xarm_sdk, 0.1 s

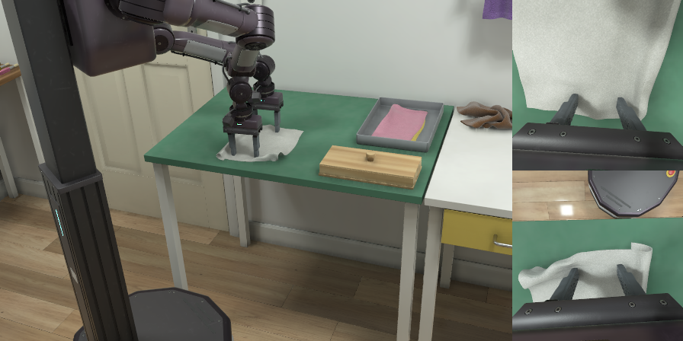R 421 16 13, 0 0 -100, -58 81 0, 64. L 576 118 13, 0 0 -100, -56 83 0, 64. Base. Camera -430 -1384 862, 47 74 -49, 82 -57 -7
right.set_servo_cartesian([421.3, 16.4, 13.4, -180.0, 0.1, -144.2])
right.set_gripper_position(495)
left.set_servo_cartesian([576.1, 117.9, 13.4, 180.0, 0.2, -146.3])
left.set_gripper_position(497)
base.move(0.0, 0.0, 0.0)

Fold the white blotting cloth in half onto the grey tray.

right.set_servo_cartesian([420.2, 16.1, 10.4, -180.1, 0.0, -144.1])
left.set_servo_cartesian([575.7, 117.5, 10.4, 180.1, 0.0, -146.3])
